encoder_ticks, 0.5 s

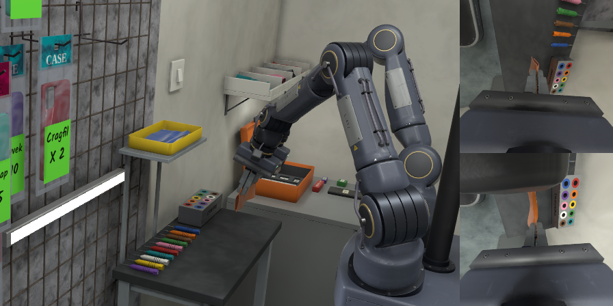R joints -1 27 2 108 -32 31 -71, 505 -201 148, 31 8 -95, 94 8 32, 2. L joints -51 52 -18 88 -19 39 -34, 495 -91 147, 32 -2 -95, 94 8 32, 2. Torso joints 507. Base. Camera -66 1416 713, 36 -89 -28, -91 -40 10
2039,2351,2066,3278,1680,2400,1245,2,1463,2642,1842,3051,1833,2496,1662,2,507,0,0,2048

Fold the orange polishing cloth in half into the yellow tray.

1838,2301,2004,3338,1562,2358,1482,3,1394,2499,1737,3220,1731,2408,1699,3,507,0,0,2048
